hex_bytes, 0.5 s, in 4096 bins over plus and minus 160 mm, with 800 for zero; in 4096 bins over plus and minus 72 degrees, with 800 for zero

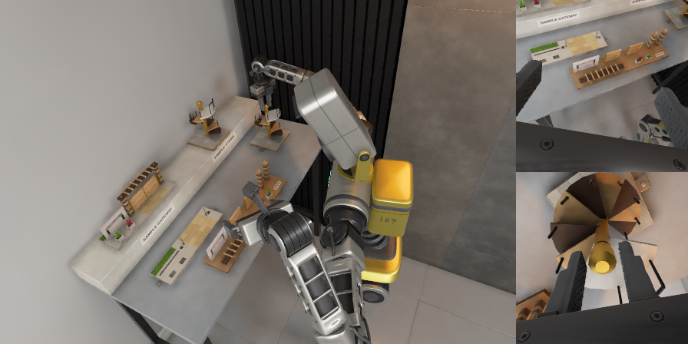R -83 952 1401, 0 100 0, 73 0 69, 33. L -96 645 523, -42 58 70, 88 6 48, 110. Base. Camera 1153, -9 70 71, 99 12 0

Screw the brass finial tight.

8007FF7FE7FA8021B9B3A800800800800800800000800800800
